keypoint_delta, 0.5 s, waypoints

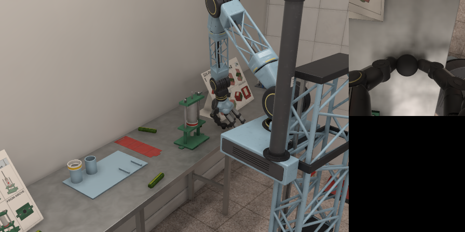R 262 918 1879, 14 96 24, 84 2 -55, 33, tips 0 -29 175, 30 119 162, 0 27 177, -30 115 165. Base. Camera 1729, -1 42 91, 100 1 0

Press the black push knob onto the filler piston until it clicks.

R499482499512501491487500507t500522492i500485510m500466486r500490507 B500500500
